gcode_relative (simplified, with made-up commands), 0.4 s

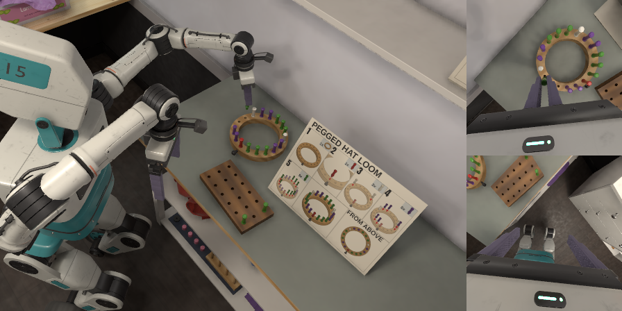R 372 -25 316, 0 0 -100, 0 -100 0, 128. L 515 495 125, 17 6 -98, 31 -95 0, 14. Base. Camera 590 -592 1178, -6 61 -79, 98 19 8

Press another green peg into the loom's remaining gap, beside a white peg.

T2 G91 G1 X0.2 Y0.3 Z-41.1 A1.1 B0.4 C0.0 S0.4
